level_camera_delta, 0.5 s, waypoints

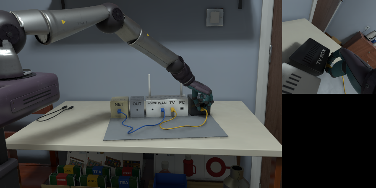R 258 336 1138, 5 99 9, 100 -4 -4, 8, tips 12 36 124, 22 59 125, 9 60 125, -10 43 56, -22 42 51. Base. Camera 386, -1 23 97, 100 3 0

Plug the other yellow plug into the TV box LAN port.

R497498509501498499492t511534483i498482492m496483491r500500500l501499501 B500500501
